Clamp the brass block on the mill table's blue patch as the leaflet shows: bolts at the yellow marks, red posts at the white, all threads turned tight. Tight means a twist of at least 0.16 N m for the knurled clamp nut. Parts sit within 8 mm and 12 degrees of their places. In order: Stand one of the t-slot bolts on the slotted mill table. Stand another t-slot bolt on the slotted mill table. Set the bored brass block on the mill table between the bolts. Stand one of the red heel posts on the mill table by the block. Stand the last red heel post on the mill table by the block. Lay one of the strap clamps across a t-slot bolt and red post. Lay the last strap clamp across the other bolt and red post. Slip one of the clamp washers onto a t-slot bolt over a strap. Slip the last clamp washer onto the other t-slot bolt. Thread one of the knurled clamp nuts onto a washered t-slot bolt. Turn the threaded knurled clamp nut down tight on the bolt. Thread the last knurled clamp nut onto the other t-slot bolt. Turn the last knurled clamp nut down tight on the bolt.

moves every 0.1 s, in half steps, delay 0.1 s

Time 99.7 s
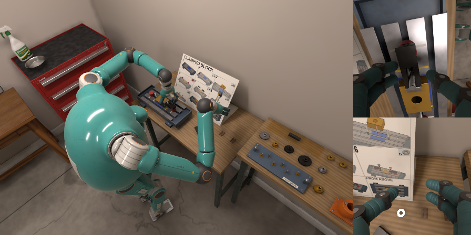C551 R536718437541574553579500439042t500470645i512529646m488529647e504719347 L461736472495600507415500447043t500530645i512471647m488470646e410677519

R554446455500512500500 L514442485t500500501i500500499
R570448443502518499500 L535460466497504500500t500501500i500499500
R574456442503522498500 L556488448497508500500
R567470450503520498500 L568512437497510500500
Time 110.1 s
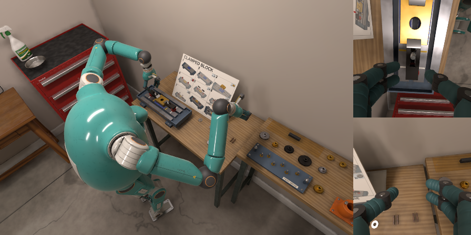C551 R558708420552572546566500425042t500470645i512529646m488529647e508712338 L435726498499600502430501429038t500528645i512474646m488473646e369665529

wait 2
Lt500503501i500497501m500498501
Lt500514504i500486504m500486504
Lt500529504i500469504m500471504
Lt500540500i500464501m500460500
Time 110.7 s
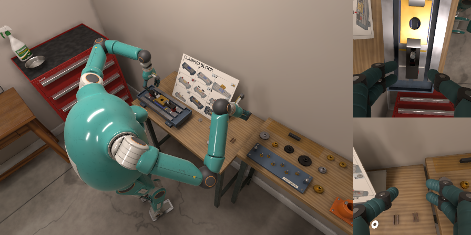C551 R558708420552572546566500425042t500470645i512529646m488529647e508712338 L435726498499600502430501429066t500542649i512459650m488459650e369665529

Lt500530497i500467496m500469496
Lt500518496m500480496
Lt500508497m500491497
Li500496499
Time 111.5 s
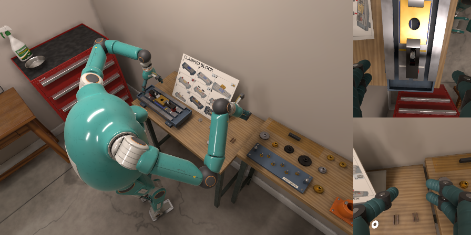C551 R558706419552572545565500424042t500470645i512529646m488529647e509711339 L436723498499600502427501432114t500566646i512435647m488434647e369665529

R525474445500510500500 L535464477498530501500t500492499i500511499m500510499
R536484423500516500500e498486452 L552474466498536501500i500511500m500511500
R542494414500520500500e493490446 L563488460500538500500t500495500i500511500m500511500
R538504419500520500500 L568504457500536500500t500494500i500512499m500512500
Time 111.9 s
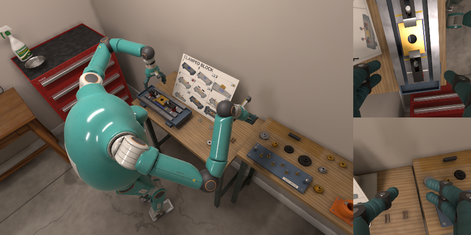C551 R565702404557572540557500418042t500470645i512529646m488529647e508708330 L446718492499600502413500451093t500557646i512448647m488447647e382666528

R530518432500518500500 L572514454498536501500t500493500i500512495m500512496
R522526452500512500500 L576516451498538501500t500492499i500512490m500512491
R511528477500506500500 L577520450500538500500t500492500i500513486m500513485
R504522495 L578522447499538498500t500491497i500511489m500511488
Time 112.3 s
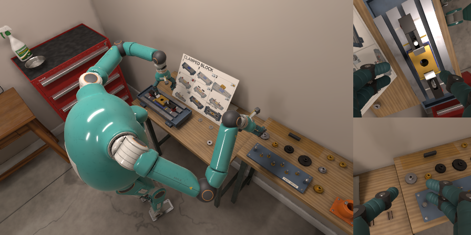C551 R570706394560572534549500413042t500470645i512529646m488529647e505711324 L462721481498600502403499478067t500549645i512465637m488464638e402671523

L578526447499536498500t500491493i500509494m500510493
R500502500 L579528446499536498500t500491490i500503498m500503498e580512453
L583530444499538498500t500488487i500503499m500504499
L584530443499538498500t500490490
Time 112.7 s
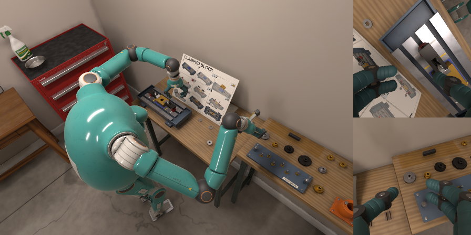C551 R570708394560572534549500413042t500470645i512529646m488529647e504711324 L479727470499600501400499505046t500535635i512472631m488472631e420674513

R500502500 L584532443500538500500t500492495i500501499m500501499
L583532444500536500500t500500503i500505498m500505498
L580532443499538498500t500506504i500501500m500501500
L581532445500538497500t500498499m500500501
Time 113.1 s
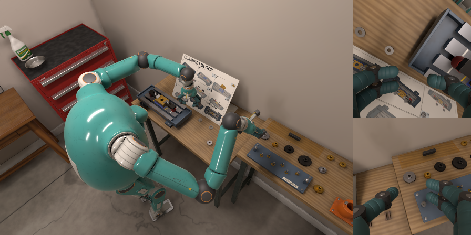C551 R570708394560572534549500413042t500470645i512529646m488529647e504711324 L497734457499600500405499533039t500531633i512475630m488476630e436677498

L579532446500538497500m500498501
L575534447499538498500
L573538448499538498500
L568544454499536498500
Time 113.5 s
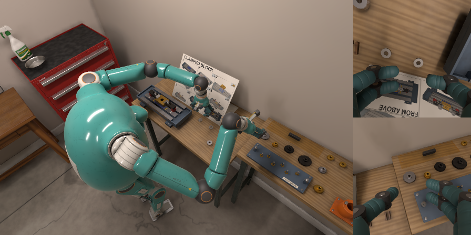C551 R570708394560572534549500413042t500470645i512529646m488529647e504711324 L514742446499600500418499558036t500527630i512474630m488474631e447680477

L558552461499534498500
L540552474499528498500
L520542486500518497500
L508526497500510497500
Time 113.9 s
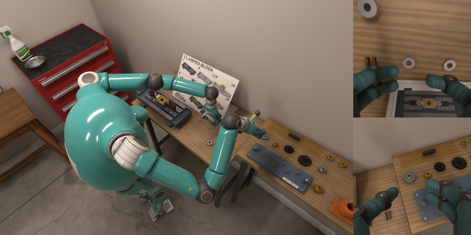C551 R570708393560572534549500413042t500470645i512529646m488529647e504711324 L523752439500600500432500573036t500527630i512474630m488474631e451683458

hold
hold
hold
hold
hold
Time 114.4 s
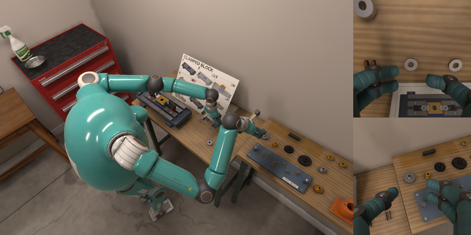C551 R570708394560572534549500413042t500470645i512529646m488529647e504711324 L523753439500600500433500574036t500527630i512474630m488474631e451684458

L502516499
L500532497
L499542496501500502500
L500542500
L500532497
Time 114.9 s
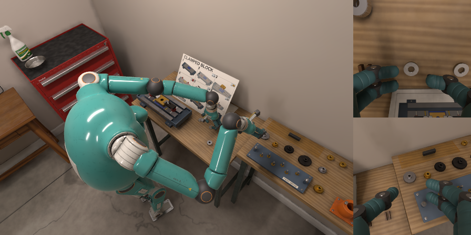C551 R570708394560572534549500413042t500470645i512529646m488529647e504711324 L523760439500600500433500574036t500527630i512474630m488474631e451687450

L500522500
L498514501
L498512501
L500508500
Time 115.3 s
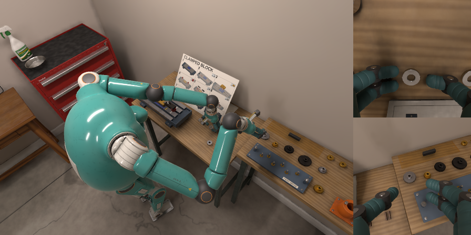C551 R570708394560572534549500413042t500470645i512529646m488529647e504711324 L523765439500600500433500574036t500527630i512475630m488474630e451688445

hold
Li500499501
hold
Lm500499501
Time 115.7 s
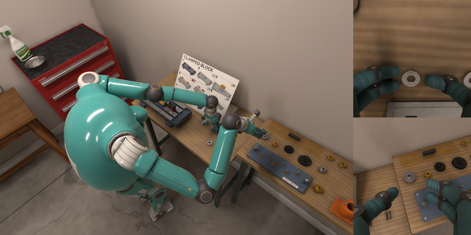C551 R570708394560572534549500413042t500470645i512529646m488529647e504711324 L523765439500600500433500574036t500527629i512475630m488474630e450688444

hold
Lt500496500i500503501m500503501
Lt500495500i500504501m500504501
Li500504501m500504501
Lt500497500i500504501m500504501
Lt500498500i500504500m500504500
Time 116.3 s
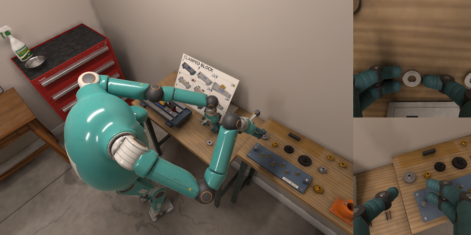C551 R570708394560572534549500413042t500470645i512529646m488529647e504711324 L523765439500600500433500574027t500522629i512479630m488478630e451688444

Lt500498500i500504500m500505500
Lt500497500i500504500
Li500504501m500504501
Lt500497501i500504501m500504501
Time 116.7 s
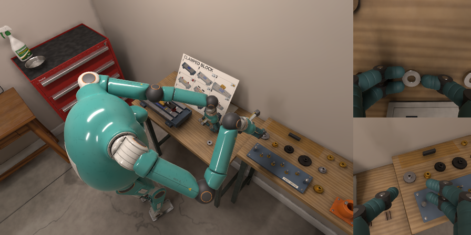C551 R570708394560572534549500413042t500470645i512529646m488529647e504711324 L523765439500600500433500574020t500520629i512483630m488483630e451688444

Lt500501501i500504501m500501501
Lt500500499i500500499
Lt500498498i500501499m500502499
Lt500497498
Lt500496499i500502500
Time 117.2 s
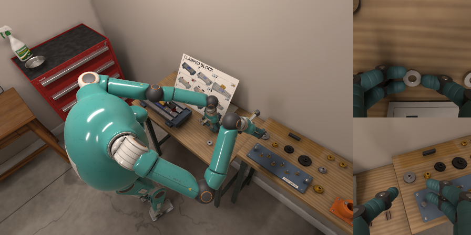C551 R570708394560572534549500413042t500470645i512529646m488529647e504711324 L523765439500600500433500574019t500520629i512484630m488484630e451688444

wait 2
L498498501m500503499
L500490500e501498526
L497476502500498500500e501496568
L490464507500496500500e498490587
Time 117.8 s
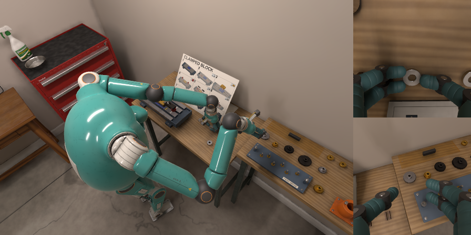C551 R570708394560572534549500413042t500470645i512529646m488529647e504711324 L523764439500600500433500574018t500519629i512484631m488484630e451688450

L479456515500496500500
L465458520498496501500
L455454527498494501500t500498499i500503498
L444452532500494500500
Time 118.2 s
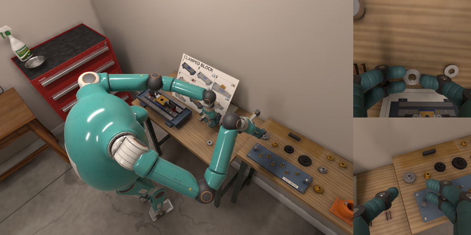C551 R570708394560572534549500413042t500470645i512529646m488529647e504711324 L517754442500600500430500572018t500519629i512484631m488484630e448685472

L433450540500494500500
L420452547498494501500
L417454549498492501500
L417454549498492501500e444468587
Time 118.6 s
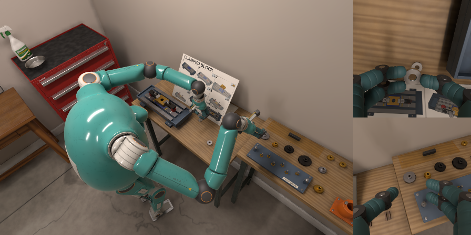C551 R570708394560572534549501413042t500470645i512529646m488529647e504711324 L502744452501600501427500568018t500519629i512484630m488485630e437682494

L419454548500492503500e442462578
L416454547500488503500e438468571
L413460547500482503500e433478567
L413460547498482501500e426478562
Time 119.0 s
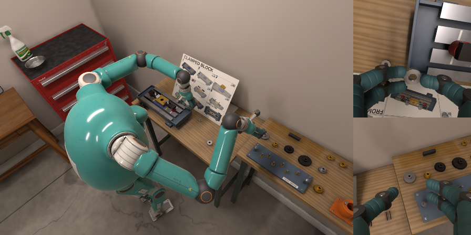C551 R570708394560572534549501413042t500470645i512529646m488529647e504711324 L484734462501600501421500562018t500519629i512484630m488485630e424675510

L410464546498484501500
L416476545498488501500
L423496540500490503500
L442512529500492503500
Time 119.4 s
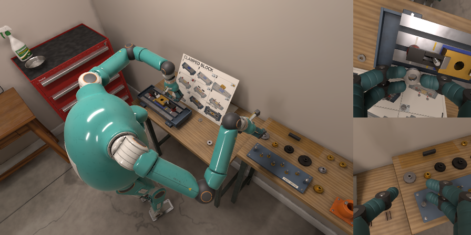C551 R570708394560572534549500413042t500470645i512529646m488529647e504711324 L465728472501600500415500552018t500519629i512484630m488485630e406672521

L470524516500494500500
L492522506
L498512501
L500504500500500503500
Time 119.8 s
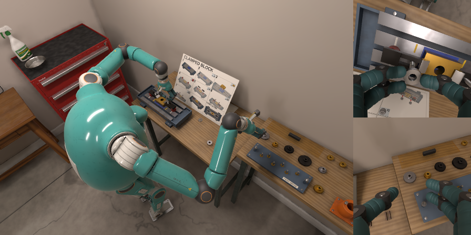C551 R570708394560572534549500413042t500470645i512529646m488529647e504711324 L459732475501600500413500549018t500519629i512484630m488485630e402674523

hold
hold
hold
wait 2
L499508496504500502500
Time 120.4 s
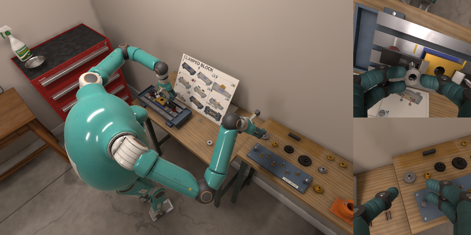C551 R570708394560572534549500413042t500470645i512529646m488529647e504711324 L459732475499600500413499549018t500519629i512484630m488485630e402674523

L500516493508500504500
L500518493508500504500
L499516496
L499516498
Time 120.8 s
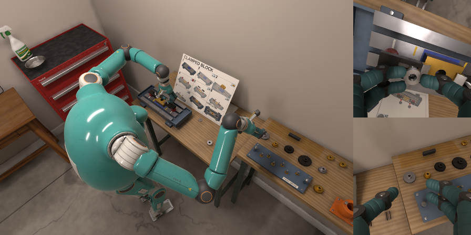C551 R570708394560572534549500413042t500470645i512529646m488529647e504711324 L459735474497600505413495549018t500519629i512484630m488485630e405675522

L500516500
L500518500
L500518500i500502499m500501500
Lt500499500i500501500
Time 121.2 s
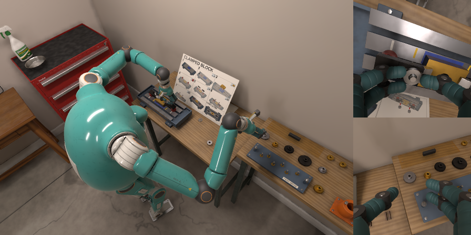C551 R570708394560572534549500413042t500470645i512529646m488529647e504711324 L459739474497600504413495549018t500519629i512484630m488485630e405678521

Lt500501500i500499500m500499500
L500500500t500503500i500498500m500498500
Lt500504500i500496500m500496500
Lt500504500i500494500m500493500
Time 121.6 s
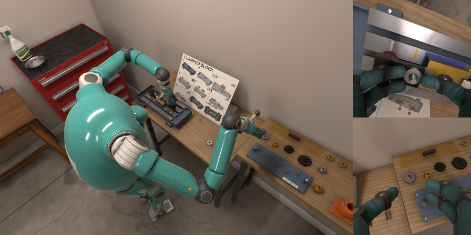C551 R570708394560572534549500413042t500470645i512529646m488529647e504711324 L459739474497600504413495549022t500522630i512482630m488483630e405678521

hold
hold
Li500498500
hold
hold
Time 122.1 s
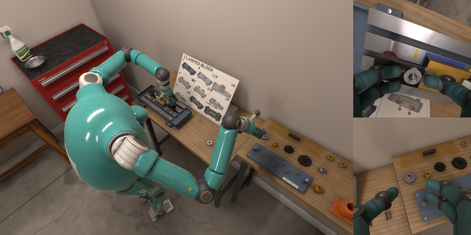C551 R570708394560572534549500413042t500470645i512529646m488529647e504711324 L459739474497600504413495549030t500524629i512477630m488477630e405678521

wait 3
L500482500
L502464499t500503500i500497500m500497500
L515450494500504500500
L531452488498510501500
